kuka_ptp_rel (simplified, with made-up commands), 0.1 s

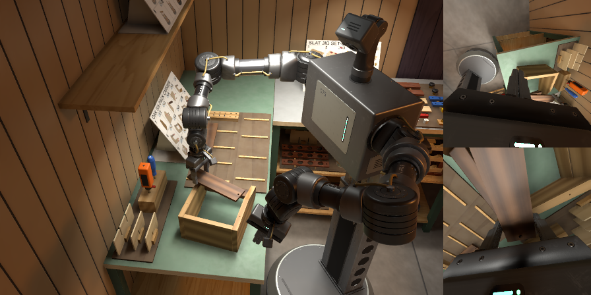R joints 91 28 -109 94 -72 -1 31, 535 -229 178, 0 -1 -100, 83 56 -1, 64. L joints 115 42 -120 122 -53 0 29, 499 223 310, 21 -24 -95, 62 -72 32, 0. Torso joints 907. Base. Camera 822 851 1264, -25 -72 -65, -93 36 -3

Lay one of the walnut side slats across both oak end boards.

R: PTP_REL {A1 0.04, A2 -3.69, A3 -0.18, A4 -4.47, A5 0.04, A6 1.58, A7 -3.04}
R: GRIP(54.2)
L: PTP_REL {A1 0.03, A2 0.01, A3 0.00, A4 -0.03, A5 -0.01, A6 0.06, A7 -0.03}
L: GRIP(5.0)
